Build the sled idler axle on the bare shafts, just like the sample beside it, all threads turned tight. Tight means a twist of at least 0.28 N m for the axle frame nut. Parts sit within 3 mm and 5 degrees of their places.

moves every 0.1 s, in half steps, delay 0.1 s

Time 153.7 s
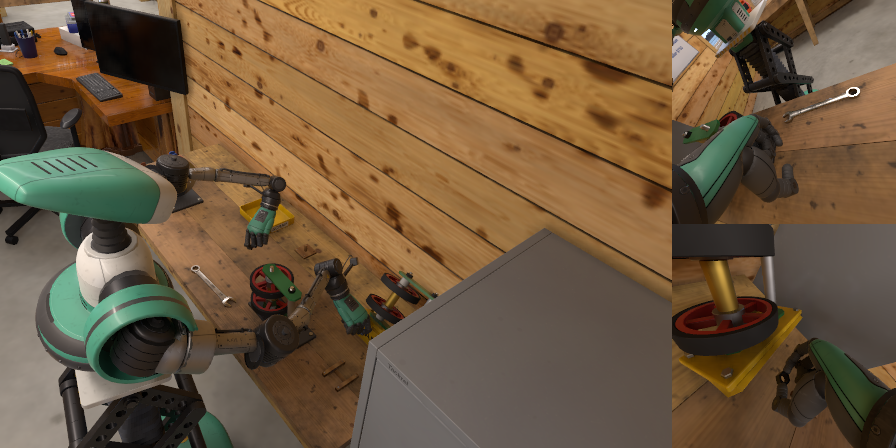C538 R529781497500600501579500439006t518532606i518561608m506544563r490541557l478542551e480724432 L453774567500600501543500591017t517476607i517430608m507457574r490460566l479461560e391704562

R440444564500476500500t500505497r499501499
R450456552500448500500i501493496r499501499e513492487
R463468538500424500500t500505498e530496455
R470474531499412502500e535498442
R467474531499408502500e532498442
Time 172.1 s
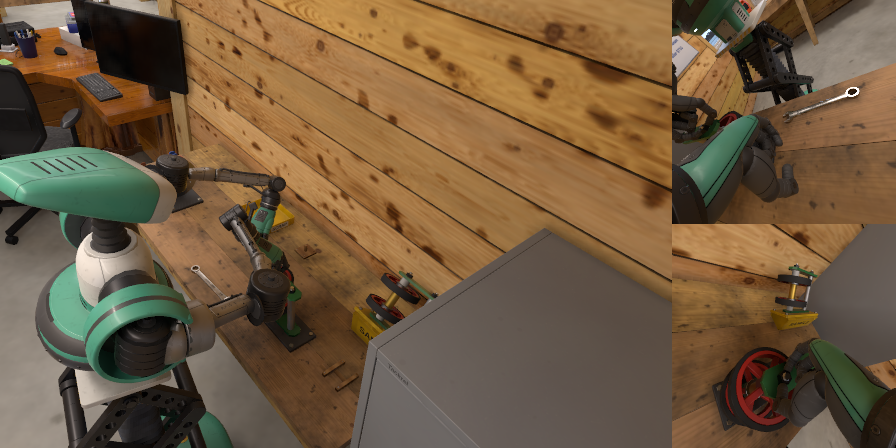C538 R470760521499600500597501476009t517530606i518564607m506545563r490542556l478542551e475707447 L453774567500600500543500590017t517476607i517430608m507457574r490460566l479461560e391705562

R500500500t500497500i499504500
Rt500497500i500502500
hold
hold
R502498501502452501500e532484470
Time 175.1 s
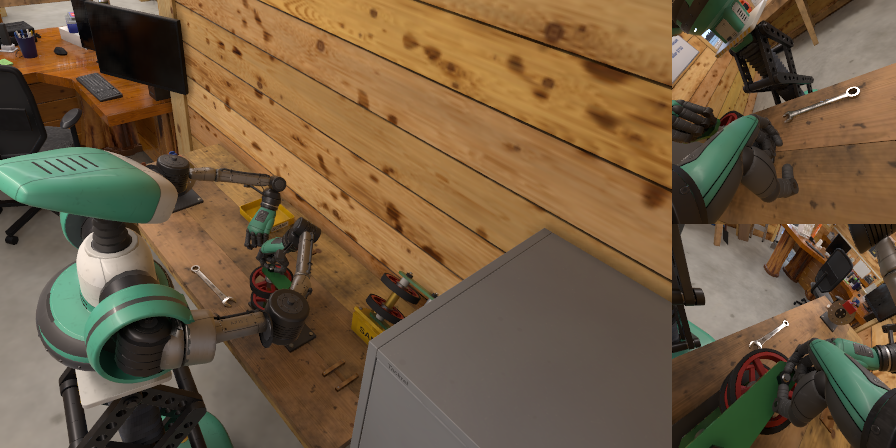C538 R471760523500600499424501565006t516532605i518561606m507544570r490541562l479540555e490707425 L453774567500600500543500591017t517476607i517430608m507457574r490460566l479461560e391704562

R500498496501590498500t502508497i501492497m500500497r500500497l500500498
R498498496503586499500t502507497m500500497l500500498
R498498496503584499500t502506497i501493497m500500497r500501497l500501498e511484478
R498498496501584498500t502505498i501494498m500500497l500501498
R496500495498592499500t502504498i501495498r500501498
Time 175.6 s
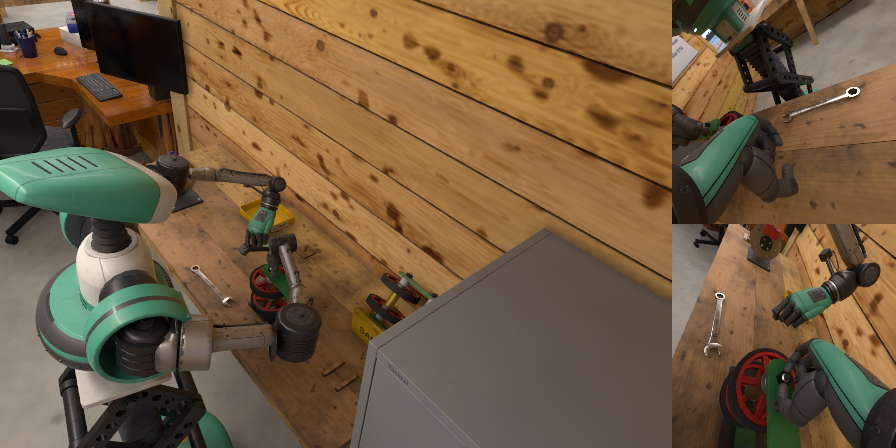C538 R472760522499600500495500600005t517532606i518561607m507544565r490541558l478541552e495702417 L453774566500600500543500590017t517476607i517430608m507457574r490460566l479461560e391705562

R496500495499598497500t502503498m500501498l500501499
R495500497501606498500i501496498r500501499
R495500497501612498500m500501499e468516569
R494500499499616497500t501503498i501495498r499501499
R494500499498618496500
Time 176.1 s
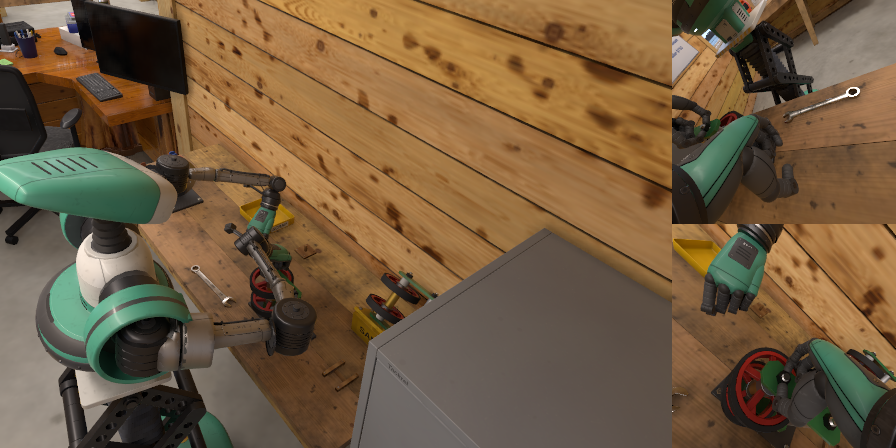C538 R471760521498600500579502562006t518532606i518562607m507545563r490542556l478542551e488706430 L453774566500600501543499590017t517476607i517430608m507457574r490460566l479461560e391704562

R493498500498618496500t500502499i500498499r500501500e432524590
R493500500498616496500t500499500i499500500r501500500e431500587
R496500500498582496500i500501500
R498498499499536497500t500498500i500502500
Rt500497500i500502500
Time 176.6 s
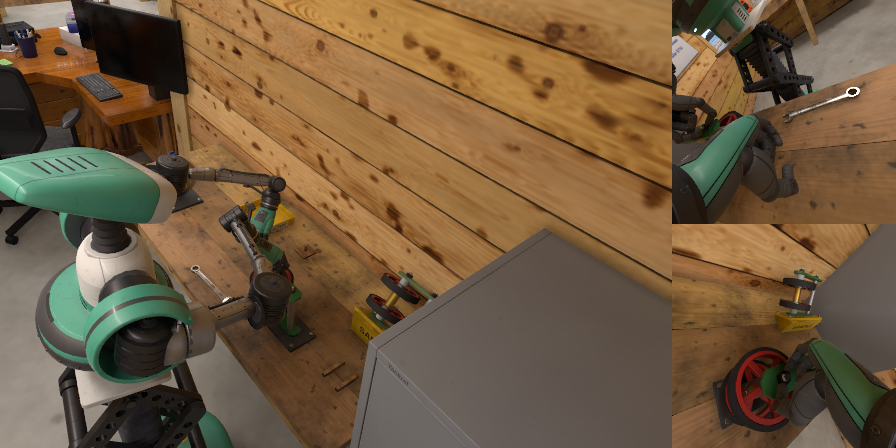C538 R470760521499600500597501476008t517531606i518563607m507545563r491543556l478542551e475709447 L453774567500600500543500590017t517476607i517430608m507457574r490460566l479461560e391705562

Rt500496500i500503500
R500500500t500496500i500504500
Ri500502500m500499503r500499502l500499501
R502500501500466500500i499501500m500499507r500497503l501497503e523486481
R503498502500420500500m500499506r500497503
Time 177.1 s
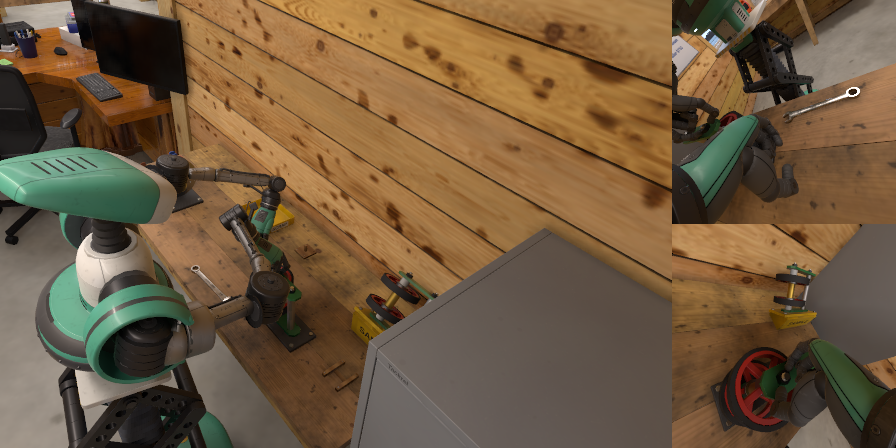C538 R470760521499600500599501485015t517526606i518567607m507544566r491541558l478540552e477708446 L453774567500600500543500591017t517476607i517430608m507457574r490460566l479461560e391704562

R504498500500392500500i499501501r500499503
R504500498502384501500m500500502r500500502l500500502e564472417
R503500499502382501500m500500502r500500502l500500502
R501500503502382501500e546478416
R500500504501388503500r499500502l500500501
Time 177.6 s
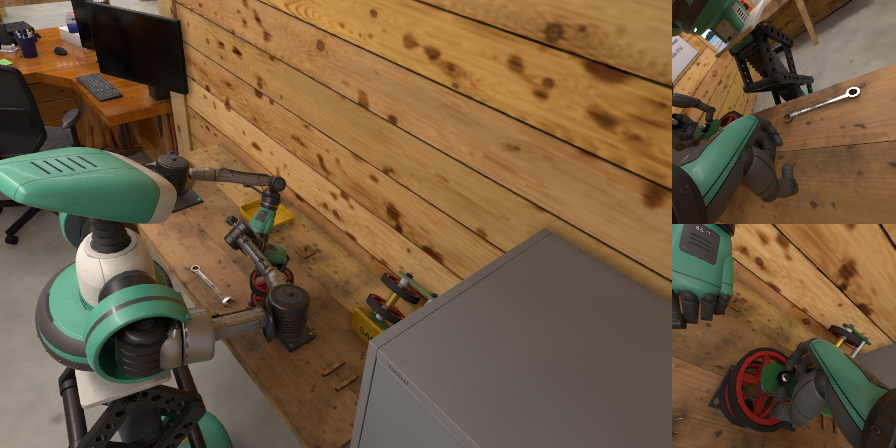C538 R471760521500600499563500578015t517526606i517568607m507544571r491540561l479539555e492701425 L453774566500600501543499591017t517476607i517430608m507457574r490460566l479461560e392704562

R501500503501396503500l500500501e523478451
R502500504503404502500e515472467
R502500504503414502500r500501501l500501501
R500498504502420501500
R500500504501422503500
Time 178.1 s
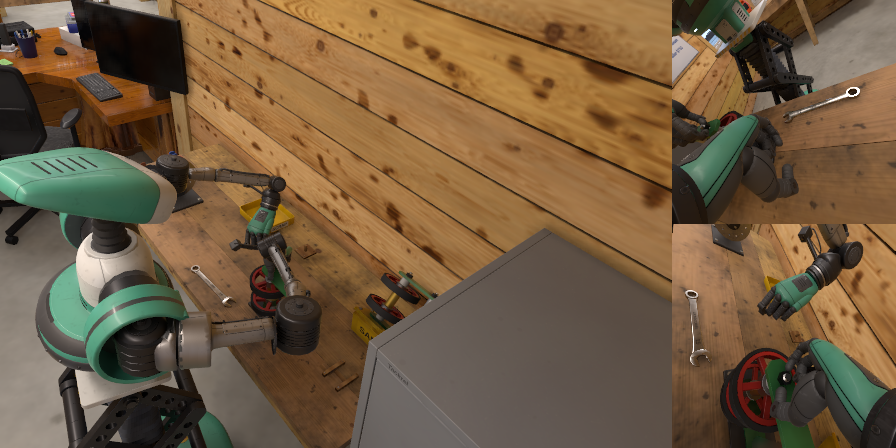C538 R471760522500600500483500599015t517526606i517568607m507544571r490540563l478540557e495697418 L453774566500600501543499591017t517476607i517430608m507457574r490460566l479461560e391704562

R498500503501420503500
R498500503502416501500
R497500501503408499500
R496500502500396500500
R496500502500388500500t500505500i500495500m500500503r500500503l501499503
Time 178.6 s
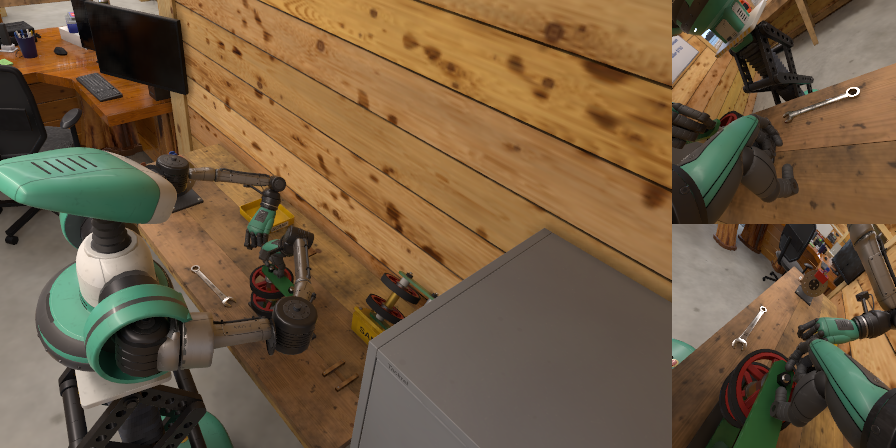C538 R471760523500600500422500563015t517526606i517568608m507544571r490541563l478540557e488706430 L453774566500600501543499590017t517476607i517430608m507457574r490460566l479461560e391704562

R493500503502388501500
R495500501500408500500i500495500
R497498498501450498500t500499500i500499500
R500498500499500497500t500501499i501498499r500500499l500500499
R504500500498554496500t500505497i501495497m500500497r500500497l500500497e549506443
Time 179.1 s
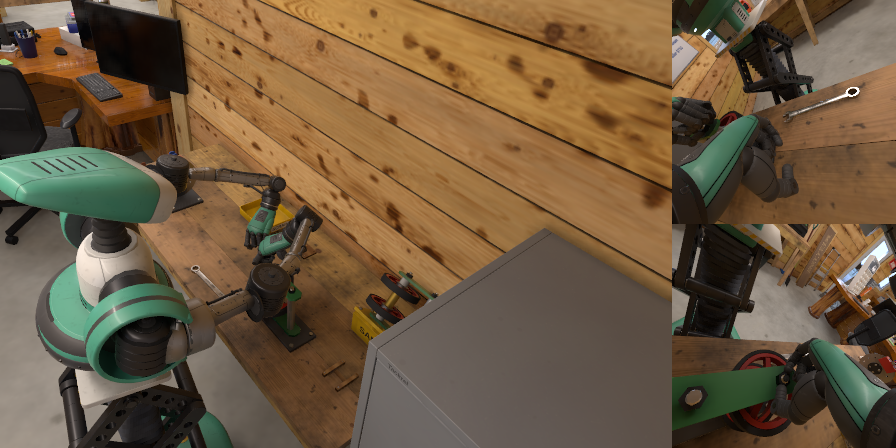C538 R470760523498600501400498495010t518528607i518563608m507543574r490541566l479539560e476704448 L453774567500600500543500590017t517476607i517430608m507457574r490460566l479461560e391704562

R505502499499592497500t500509496i501492496l501500497
R505500496501610498500i501494497m500500497r500500497
R503498495500612500500t501509497i501492497m500500497r500500497l501501497e560492396
R501498494500602500500m500500497
R499498495500592500500m500500497r500500497l500500498
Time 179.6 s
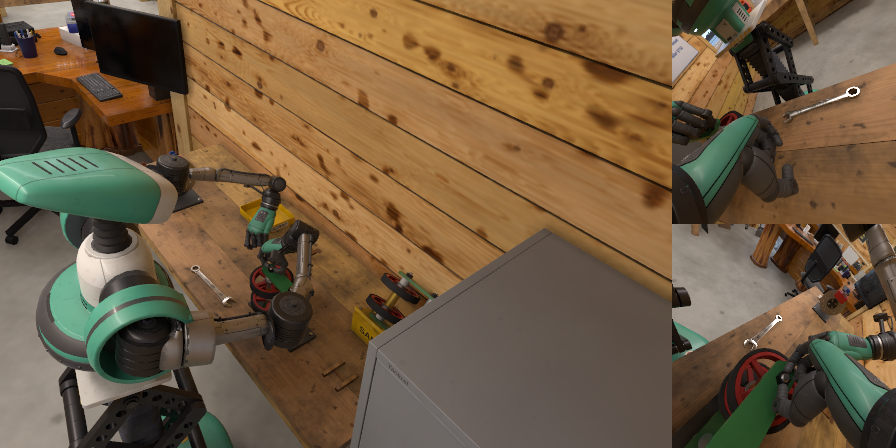C538 R471760523500600499438501578006t517531606i518562607m507544569r490541561l479540555e492704423 L453774567500600500542500591017t517476607i517430608m507457574r490460566l479461560e391704562

R499498495500586500500m500500497r500500497l500500498
R499500495501582498500e513472475
R497500493501580498500m500500497r500501497l500501498
R496500495501584498500
R496500495500590500500t502506497i502492496m500501498l500501499
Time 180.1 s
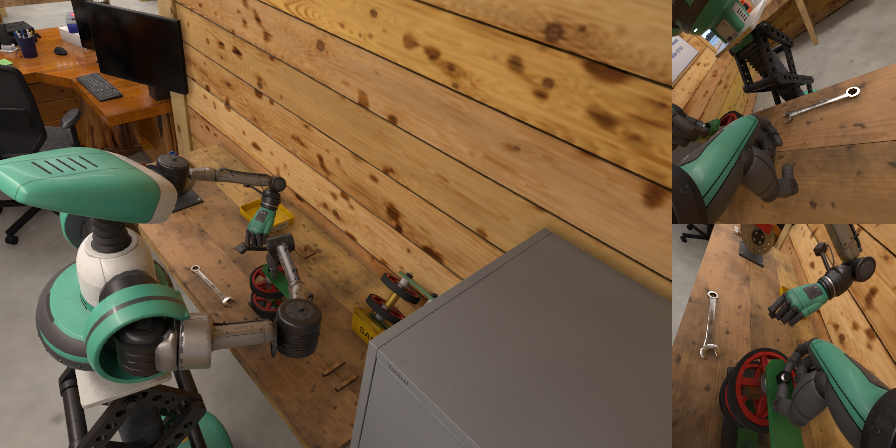C538 R472760522499600499502501600006t517532606i518562607m507544565r490541558l479540553e495698418 L453774567500600500543500591017t517476607i517430608m507457574r490460566l479461560e391705562

R494500494501598498500m500501498r499501499l500501499
R493500496499606497500t501505498i501492497e477512558
R492500498498612499500r500501499l500501499e465512577
R492500498499616497500e453518586
R494500499499618497500t501504498i501494498r500501499e440526588
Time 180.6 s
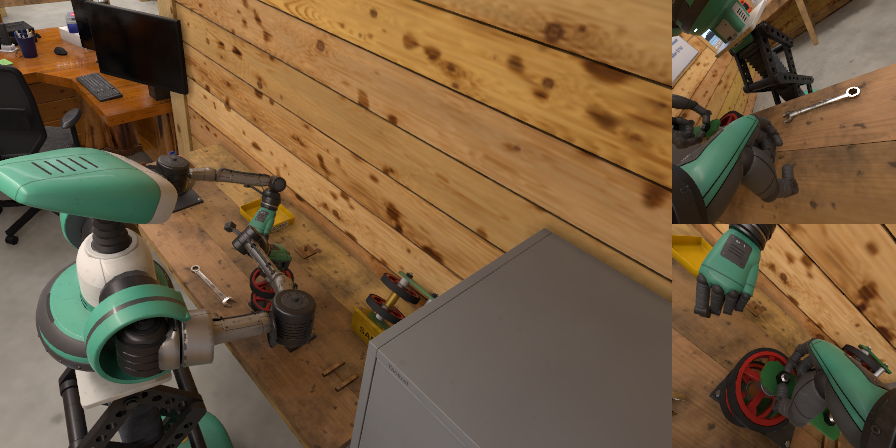C538 R471760521498600500582501557007t517532606i518562608m507545563r490542556l478542551e488702433 L453774566500600501543499590017t517476607i517430608m507457574r490460566l479461560e391705562

R494500499498618499500t500501499i500498499r499500500
R494500499498610499500t501500500i500501500l500499501
R496500500497570498500t500499500i500502500r500499501
Rt500498500i500502500
R500500500501504498500t500496501i500502500
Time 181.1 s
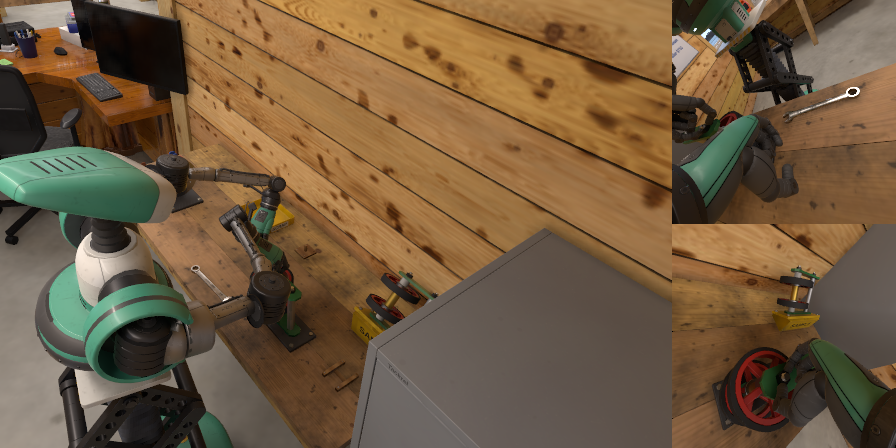C538 R470760521499600499597501475009t517530607i518564607m507545563r490542557l478541552e475708447 L453774567500600500543500590017t517476607i517430608m507457574r490460566l479461560e392704562

Rt500495500i499504500
Rt500496501i499504500
Rt500497499
R500500500500492500500t500499499e507494497
R502500501500452500500e533482473
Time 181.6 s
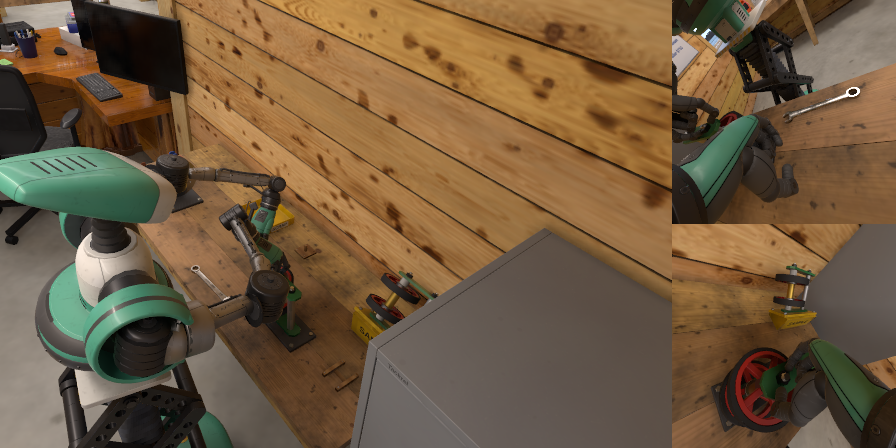C538 R470760521499600500597501476016t517525607i517568607m507545563r490541557l478541552e475708447 L453774567500600501543499591017t517476607i517430608m507457574r490460566l479461560e391704562

R504500500500410500500
R505500499500390500500
R503498499502384501500e562472416
R502498501501384503500t500501500
R501500503501386503500m500500502r500500501l501500501e542480418
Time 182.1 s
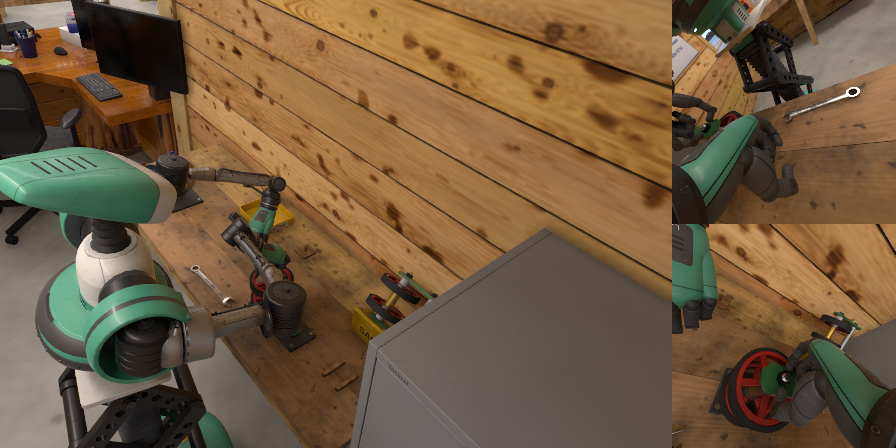C538 R471760521500600500581500559016t517525606i517568607m507545563r490541557l478541552e490701428 L453774566500600501543499591017t517476607i517430608m507457574r490460566l479461560e391705562

R501500505502392501500
R502498504502398501500r500500501e521474454
R501498503501408503500
R502498504502418504500i500500501
R501500505503422502500m500499502r500500501l500500501
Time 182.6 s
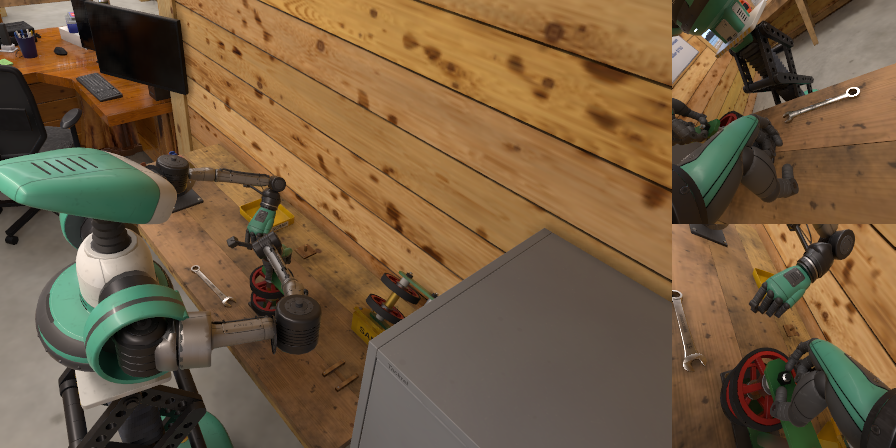C538 R471760522500600499501501600015t517526606i517568607m507545565r490541558l478541553e495697418 L453774566500600501543499591017t517476607i517430608m507457574r490460566l479461560e391705562

R501500503502422501500
R498500503500418500500
R496500502502416501500
R496500502502406501500
R496500502500392500500t500501501i500498500m499500508r500499507l501498506
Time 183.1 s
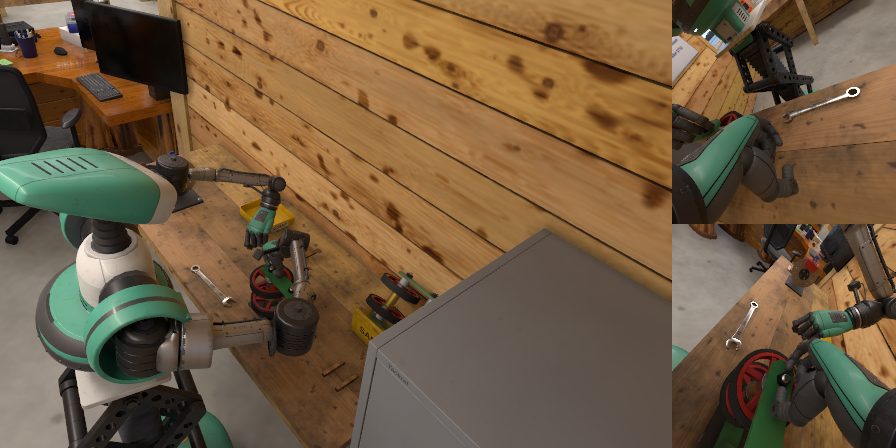C538 R471760522500600500433500574014t517526606i517568608m507544566r490541559l478541554e491705426 L453774566500600501543499591017t517476607i517430608m507457574r490460566l479461560e391705562

R495500504500386500500t501505500i501495500
R495500501500388500500m500500506
R496500500500420500500t500504500i500495500
Rt500499500i500499500
R500500500499524497500t499502498i500497498m500500498r500500498l500501499e523498474
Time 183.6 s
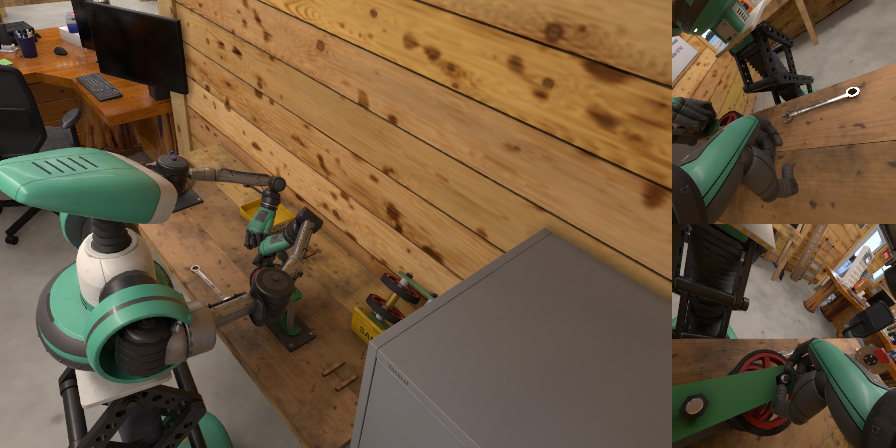C538 R470760523498600500400498497008t518529607i518562608m506543574r490540566l479539560e476704448 L453774567500600500543500590017t517476607i517430608m507457574r490460566l479461560e391705562

R504500500499576497500t500506497i501494497m500500497r500500497l500500497
R507500497499604497500t500509496i501493496m500500497r500500497l501500497
R505498496499610497500t501508497i501492497m500500497r500500497l501501497e565500392
R503498495500604500500t501509497m500500497r500500497l501501497
R501498494502594501500m500500497r500500497e537470427
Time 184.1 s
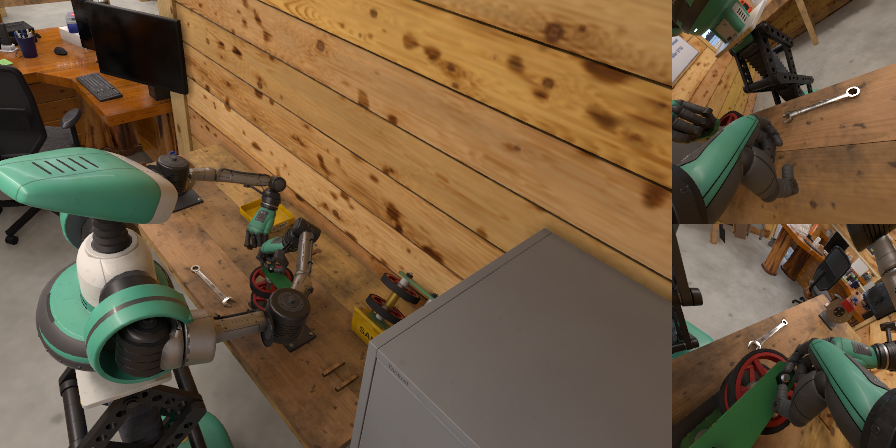C538 R471760523500600499431500572006t517531606i518561607m506543570r490540562l479540555e491705425 L453774567500600500542500591017t517476607i517430608m507457574r490460566l479461560e391704562

R500500496501588498500m500500497r500500497l500500498
R499500495500584500500m500500497r500501497l500500498
R499500495500580500500t501507496i501492496m500500497l500500498e507498476
R496500495498582499500t501506497i501493497m500500497r500501498l500501498e497544486
R496500495499594497500t501505497m500501498e489558503
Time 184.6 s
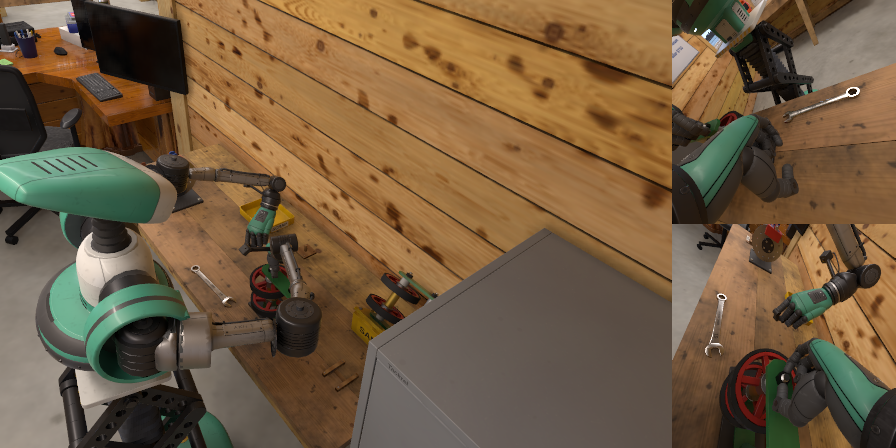C538 R472760522499600499501501600006t517532606i518562608m507543565r490541558l479540552e494702417 L453774567500600500543500591017t517476607i517430608m507457574r490460566l479461560e392704562

R496500495501604498500t501503498i501495498
R496500495501608498500t500501500i500498500m500500501l500499501
R495500497499596497500t500499500i500501500r500500501
R497498498500558496500t500498500
Rt500497500i500502500
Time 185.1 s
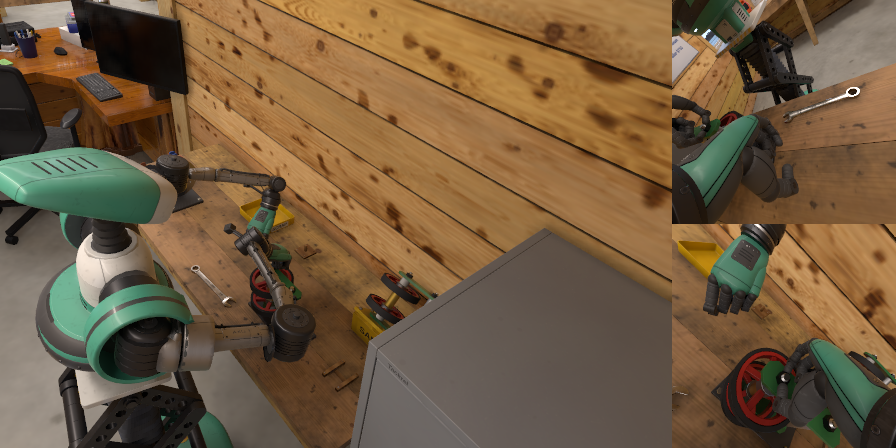C538 R471760521499600500572501569008t517531607i518563608m507544565r490541558l478540552e489710426 L453774567500600501543499591017t517476607i517430608m507457574r490460566l479461560e391705562

Rt500497501i500502500
Rt500496500i499504500m500500503r500500502l501500502
R500500500500500500500i499504500m500500506r500499504l501499502
Rm500500506r500499504l500499505
R499500502500484500500m500500505r500499504
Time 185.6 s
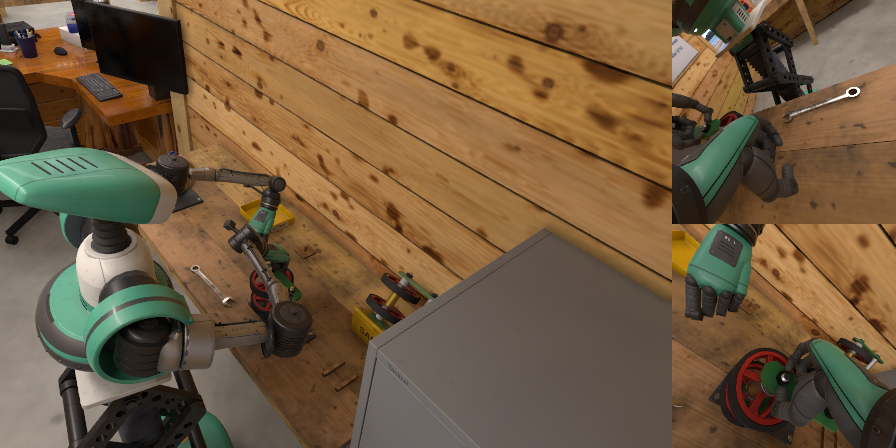C538 R471760521500600500574500567015t517526606i517568608m507543570r491540561l479539555e489710426 L453774566500600501543499591017t517476607i517430608m507457574r490460566l479461560e391705562

R501500503500442500500m500500504r499500504e520484463
R503500502500408500500r500500502l501500502
R504500500502396501500r500500502
R502500501501396503500e516472470
R498500503502404501500
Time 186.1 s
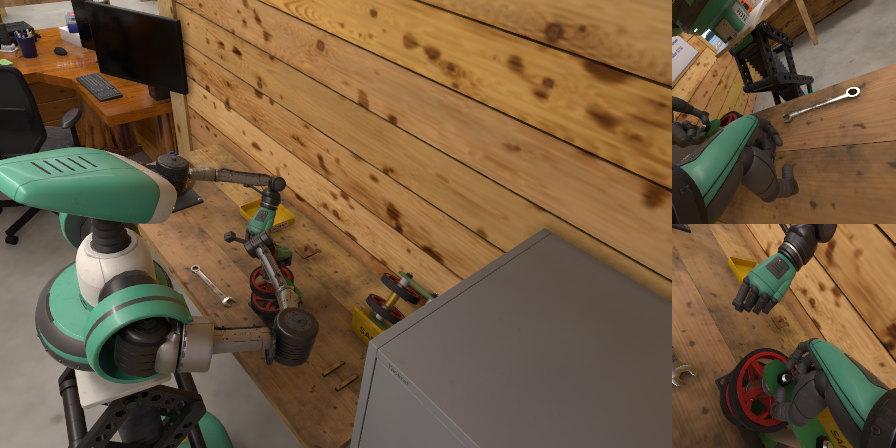C538 R472760522500600499518501598015t517526606i517568607m507543574r490540565l479539559e494705417 L453774566500600501543499590017t517476607i517430608m507457574r490460566l479461560e391704562

R500500504502410501500
R498500503502410501500
R498500503502410501500
R496500502502406501500
R496500502502398501500
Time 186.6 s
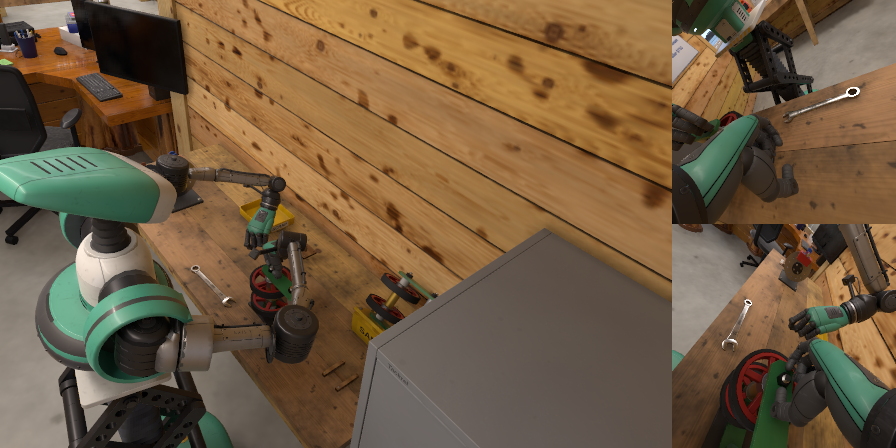C538 R471760523500600500438500579015t517526606i517569608m507543574r490540566l479539559e490708424 L453774566500600501543499590017t517476607i517430608m507457574r490460566l479461560e391704562

R496502502500392500500
R495504501500390500500i500499500e436474611
R495502501500408500500t501505500i501496500
R498500499500450500500i501496500
Ri500496500
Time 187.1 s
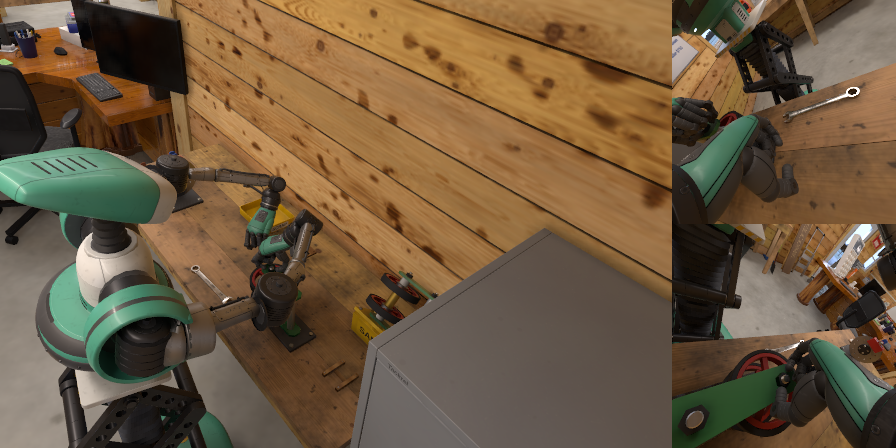C538 R470760523498600500400498500012t517528606i518565607m507543574r490540566l479539559e477705447 L453774567500600500543500590017t517476607i517430608m507457574r490460566l479461560e391705562

R503502499499498497500t500498500i500496501
Ri500496501
R500502500i501495500
Ri501495500
Ri501495500
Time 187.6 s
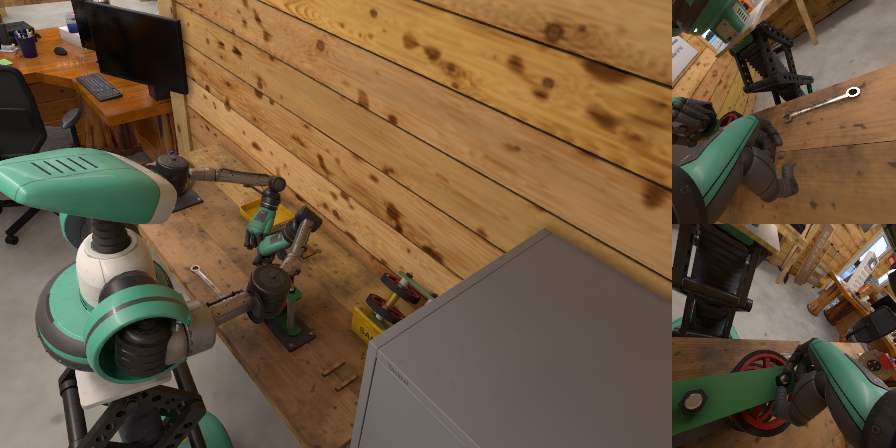C538 R470760523499600500400499499010t517526606i518560608m507543574r490540566l479539559e476704448 L453774566500600501543499591017t517476607i517430608m507457574r490460566l479461560e391705562

Rt500502499i500498499
Rt501513495i502490494m500500498r500500498l500501499
Rt502522490i504482487m500500497r500500497l500500498
Rt503525487i505478483m500500497l501500497
R501502498500508500500m500500497r500500497l501500497
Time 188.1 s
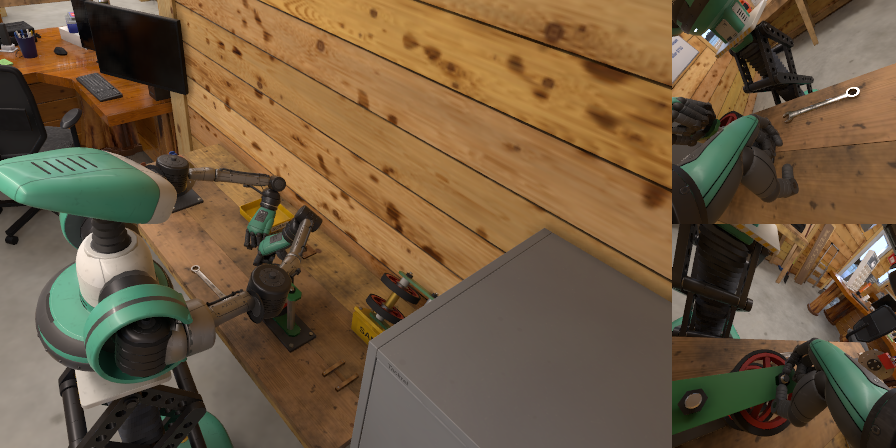C538 R470760523499600500400499500007t518530607i518559608m507544571r490540563l479539557e476704448 L453774567500600501543499590017t517476607i517430608m507457574r490460566l479461560e391705562

R503504499500528500500t503525485i506474481m500500497r500500497
R504504500500546500500i506474480m500500497l500500498
R504504500500552500500m500500497r500500497l500500498e541510443
R504504500500554500500
R504504500500556500500i506474480m500500497r500501497l500501498
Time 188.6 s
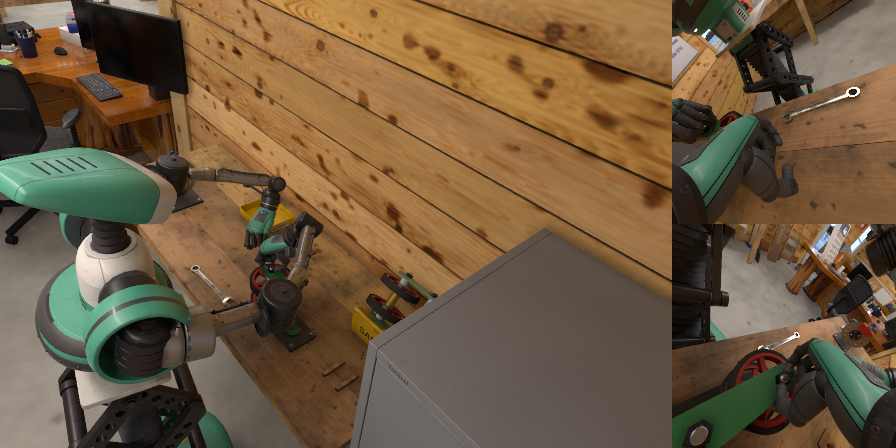C538 R471759523499600500407500536006t518531607i518560609m507544567r491540559l479539554e485706436 L453774566500600501543499591017t517476607i517430608m507457574r490460566l479461560e391705562

R504504498500548500500
R503504499500526500500m500500497r499501498
Rm500501498r499501499l500501499
hold
hold
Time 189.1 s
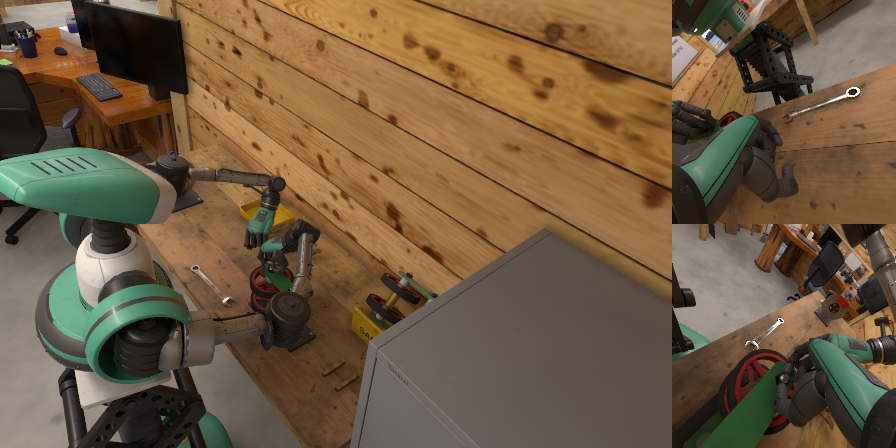C538 R471759523499600500416499555006t518531607i518560609m507544563r490541557l478541552e488707430 L453774566500600501543499591017t517476607i517430608m507457574r490460566l479461560e391705562

R503504499500524500500m500501499r500501499l500501499
R504504498500546500500e522490460
R505504496500554500500
R505504496498554499500
R505504496498554499500
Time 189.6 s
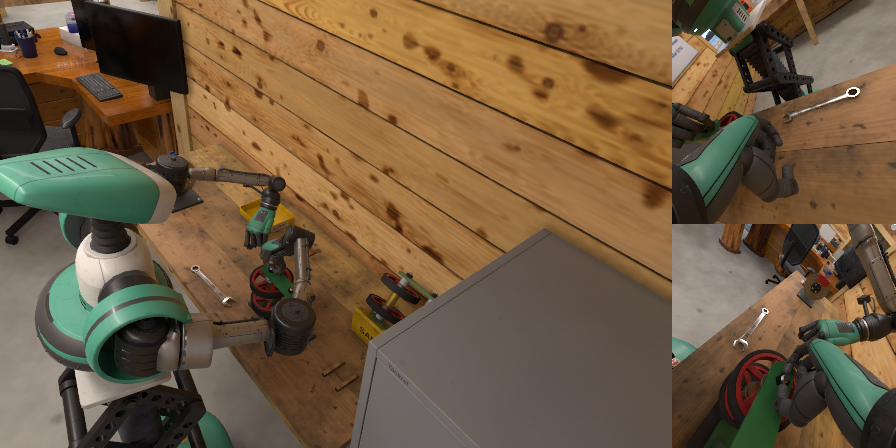C538 R471759523499600500440500580007t516531608i518560609m507545562r490542556l478542551e492705422 L453774566500600501542499591017t517476607i517430608m507457574r490460566l479461560e391704562

R505504496500552500500
R505502496500534500500
hold
hold
hold
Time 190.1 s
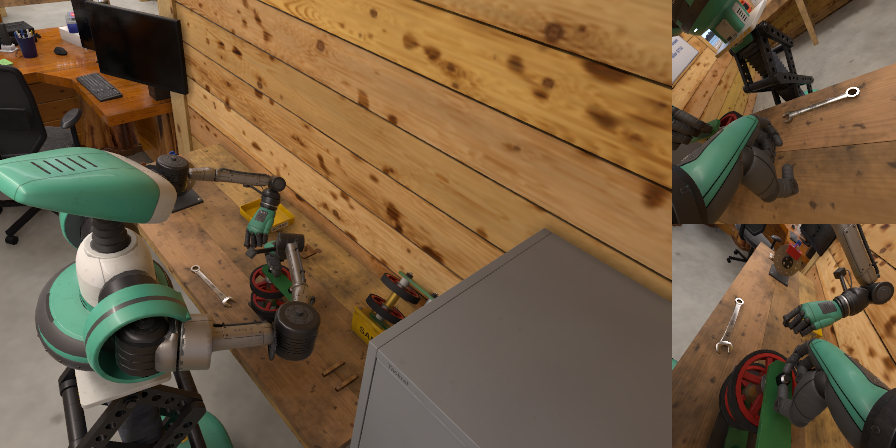C538 R471759523499600500461499592007t515531608i518560609m507545562r490542556l478542551e494702419 L453774567500600500543500591017t517476607i517430608m507457574r490460566l479461560e391705562

R505504496498524499500
R506504494498546499500
R506502494498556499500e507472488
R505504491498556499500
R505504491498556499500
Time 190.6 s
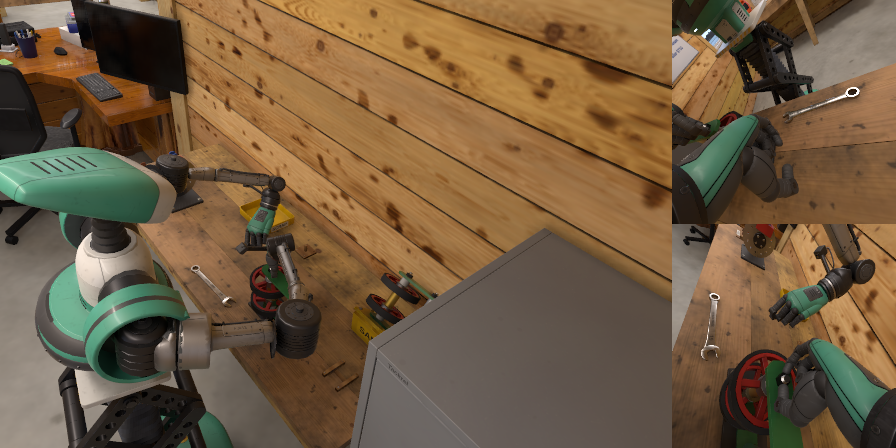C538 R471759522499600500500500600007t514532607i519561609m507545562r490542556l478542551e495698417 L453774567500600500542500591017t517476607i517430608m507457574r490460566l479461560e391704562

R505504491498552499500
R504504493498534499500
R504504493500516500500
hold
hold
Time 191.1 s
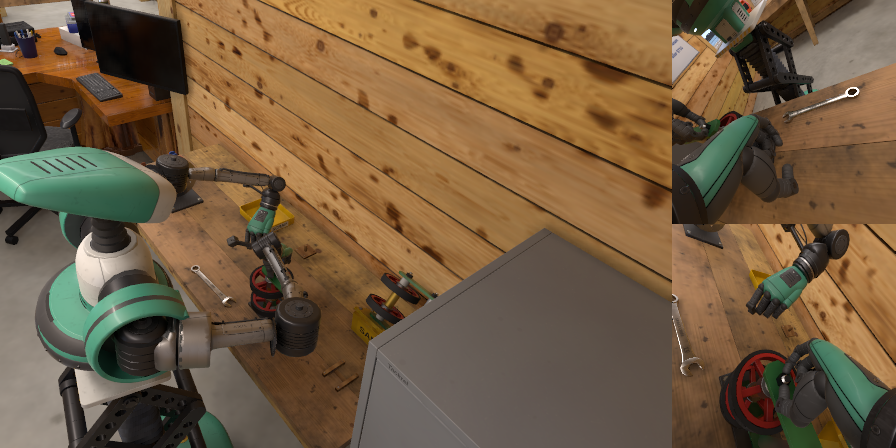C538 R471759522500600501519499598007t513532608i519561609m507545562r490543556l478542551e495698418 L453774567500600500543500591017t517476607i517430608m507457574r490460566l479461560e391704562

R504502493t507519490i504478486r500501500
Rt502507497i501492496
Rt500499500i500501500r500499500
Rr500499500
Rt500497500i500502500
Rt500497500i500502500
Rt500494501i499506500m500499502r500500501l500499501
Rt502496499i498507499m500499505r500498503
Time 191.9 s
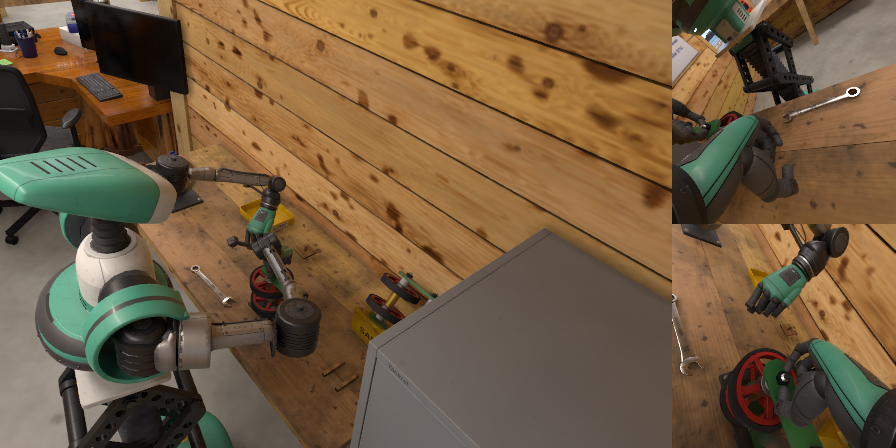C538 R472759522500600500520500598011t513528607i519564609m507545562r490542556l478542551e495698418 L453774566500600501543499590017t517476607i517430608m507457574r490460566l479461560e391704562

R501500498t503498499m500499506r500499506l501498505
R500500500500496500500t503500499i498504499m500500506r500499504l501499504
R498500503500474500500m500500506r500500503
R497500505500454500500t502503500i500498500m500499506r500500505l500499505
R500500504500464500500t501505500i500496501
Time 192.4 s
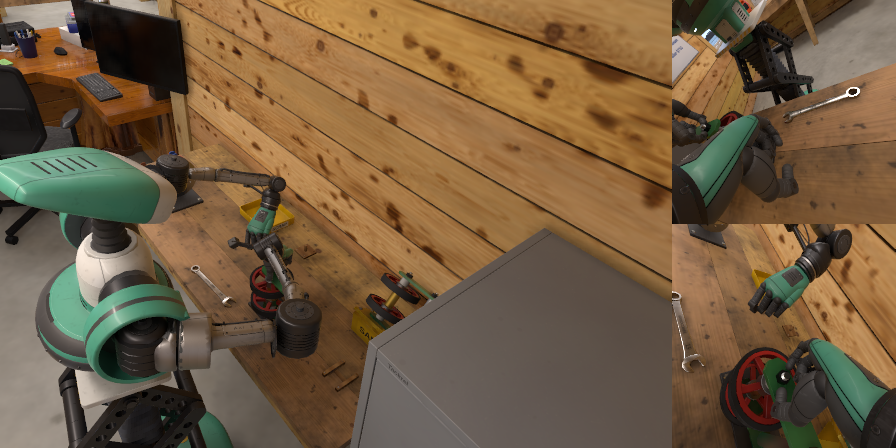C538 R472760522500600500507500600017t516526607i517571607m507544572r490540562l479540556e495698417 L453774566500600501543499590017t517476607i517430608m507457574r490460566l479461560e391704562

Ri501496501e500494500
Ri500495500
Rt500496500i501495500
Ri501495500
Ri501495500
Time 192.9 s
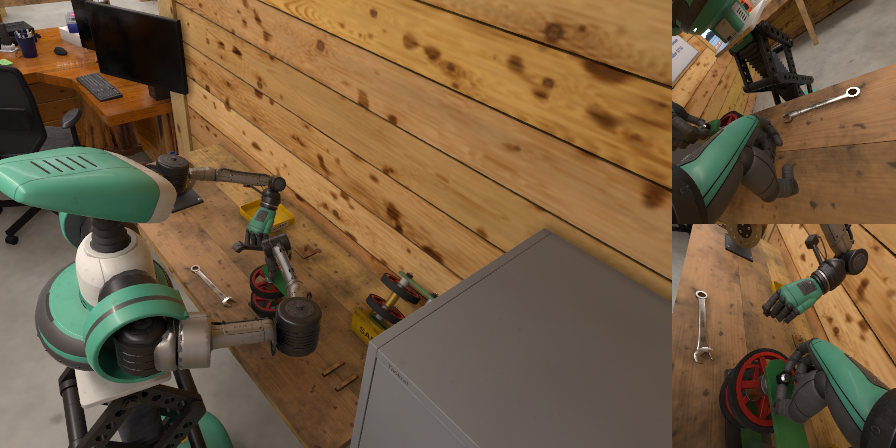C538 R472760522500600500496500600010t517528607i518563608m507543574r490540566l478539560e495697417 L453774566500600501543499591017t517476607i517430608m507457574r490460566l479461560e392704562

Ri500495500
Rt500503499i500498499m500500499
Rt501512496i502491495m500500498r500500498l501501498
R499500497t502521491i504484489m500500497r500500497l501500497
Rt503524487i505478484m500500497l501500497
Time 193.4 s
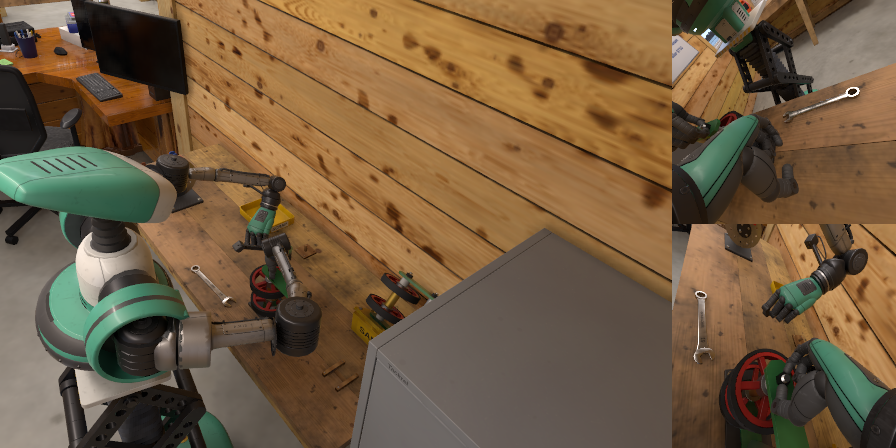C538 R472760522500600500496500600006t517531606i518561608m507543572r490540564l479539557e495697418 L453774567500600500543500591017t517476607i517430608m507457574r490460566l479461560e392704562

R499500497500502500500m500500497r500500497l501500497
R503500495500514500500t504524486i506475483m500500497r500500497
R505502491500528500500i506475482m500500497r500500497l500500498
R509502489500536500500m500500497r500500497l500500498
R510502487498538499500m500500497l500500498
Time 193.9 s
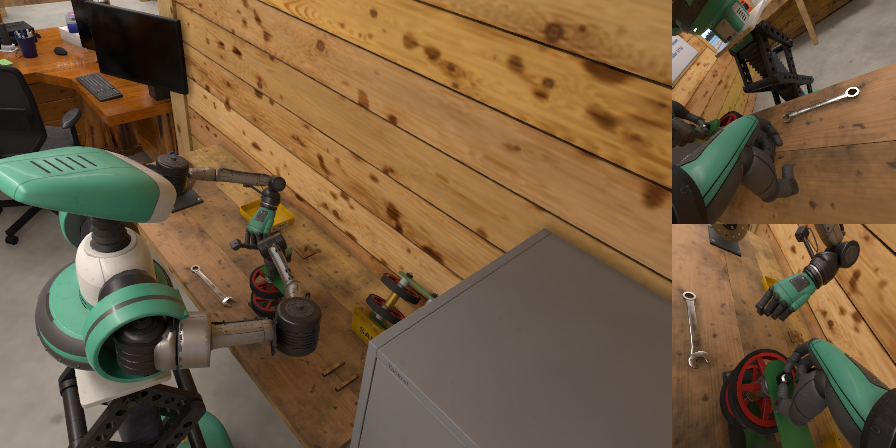C538 R471759522499600501512500599005t515532606i518562609m507543568r490540560l479539554e495698417 L452774567500600500542500591017t517476607i517430608m507457574r490460566l479461560e391704562

R511502486498540499500m500500497r500501497l500501498e501498503
R511502486500538500500
R511502486500526500500t508523485m500501498l500501499
Rm500501498r499501499l500501499
Rt508523484
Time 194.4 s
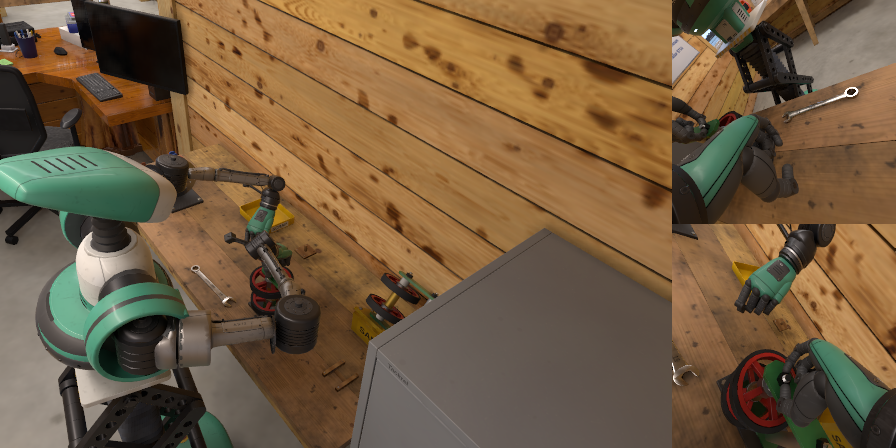C538 R471759522499600501534499594006t512533607i519563609m507544564r490541557l479541552e495698419 L452774567500600500542500591017t517476607i517430608m507457574r490460566l479461560e391705562

hold
R513504487498506499500m500501499r500501499l500501499
R514504485498512499500
R512504484498520499500
hold
hold
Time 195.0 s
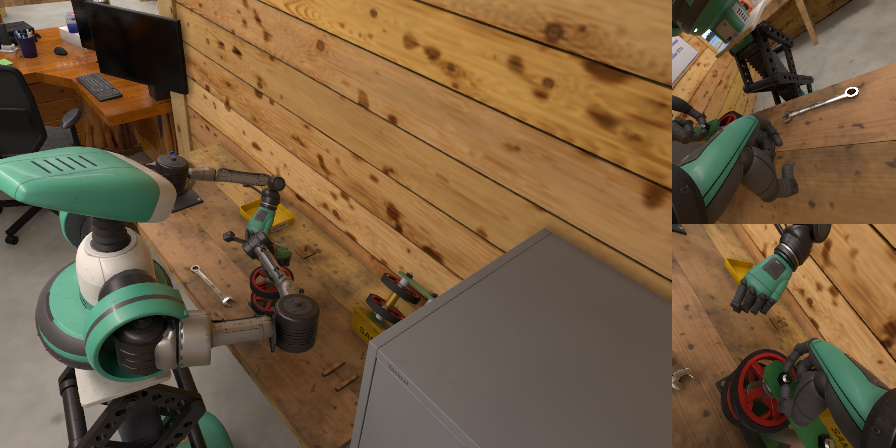C538 R471759522500600501540499592006t511533606i519563609m507545562r490542556l478542551e494698420 L452774567500600500543500591017t517476607i517430608m507457574r490460566l479461560e391705562

hold
R514502485t505512494i502484492
Rt500499500i500499500
Ri499501500
Rt499497500i499501500
Rt499496500i499501499
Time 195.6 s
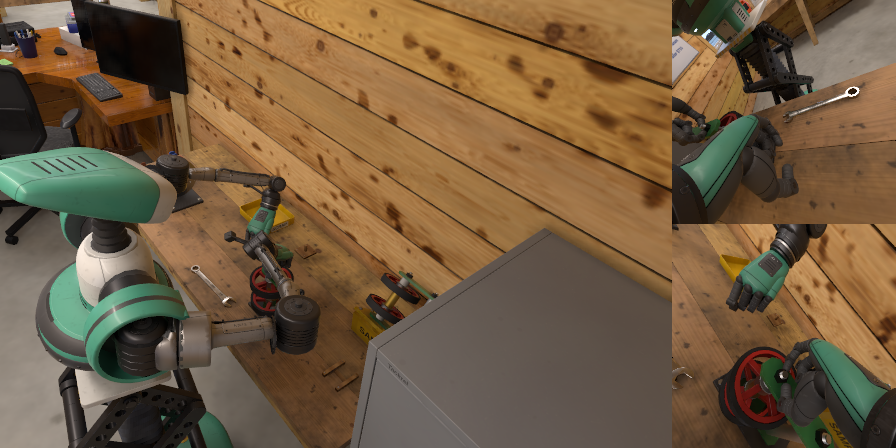C538 R473759520500600500542500591008t511533606i520565609m507545562r490542556l478542551e495698419 L453774566500600501543500590017t517476607i517430608m507457574r490460566l479461560e392705562

R500498496t499496500i499502500
R503482495t501493501i498506499m500499504r500500503l500499503
R511464486t504494501m500498507r500499504
R529458459t505496500i498502499m500499508r500497504l501498506
R550464432m500500506r500499505l500499503e518472424
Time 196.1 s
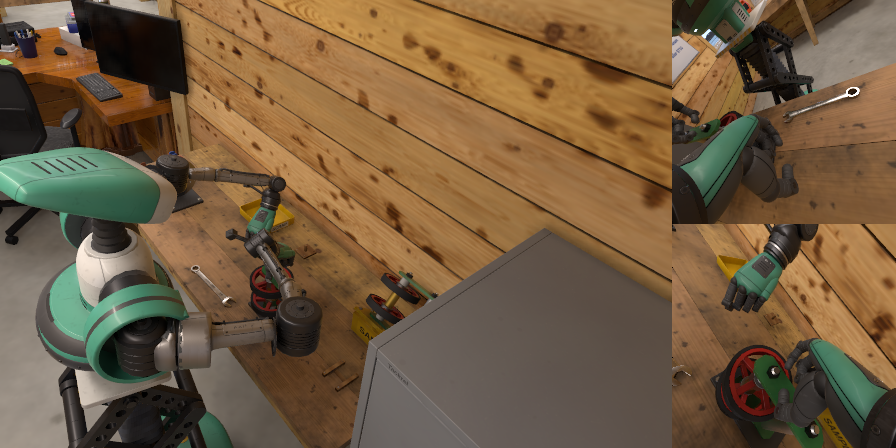C538 R475754516500600500542500591017t514525607i518571608m507543569r490541560l478540554e496696413 L453774567500600500543500590017t517476607i517430608m507457574r490460566l479461560e391705562

R562472416t502499499m500500505l500500503
R565480411499500502500i500499500r500500504l500500502
R566488409t501500500r500500502
R566494409r500500502e492488397
R566504409l501500501
